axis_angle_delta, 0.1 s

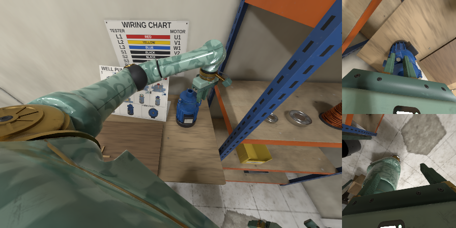R 258 -288 -13, 0 -1 -100, -12 -99 1, 110. L 545 171 213, 0 0 -100, -93 36 0, 23. Base. Head 36 50. Camera 120 45 593, 52 38 -77, 59 -81 0

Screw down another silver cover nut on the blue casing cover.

right position: 0.0 0.0 0.0
left position: 0.2 0.0 0.0; rotation: 0.00 0.00 1.00 20.5; gripper: 2.4
